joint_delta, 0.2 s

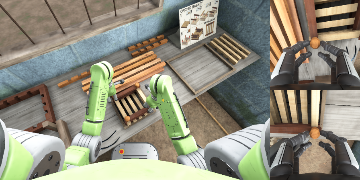R joints -19 -47 74 79 130 134 -155, 354 -105 912, 0 0 -100, 56 -83 0, 26, tips 18 -22 147, 18 21 147, -18 18 146, -18 -18 147. L joints -10 -17 41 92 113 156 144, 418 140 912, 0 0 -100, -93 -37 0, 26, tips 18 20 147, 18 -21 147, -18 -17 146, -18 17 146. Torso joints 775. Base. Head 0 62. Camera 96 0 1603, 47 0 -88, 0 -100 0

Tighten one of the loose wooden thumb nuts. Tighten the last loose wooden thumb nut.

R500500500500500500500482t500520491i500470485m500474487r500527487 L500500500500500500500484t500484493i500523489m500518492r500482492 B500500500 E500500
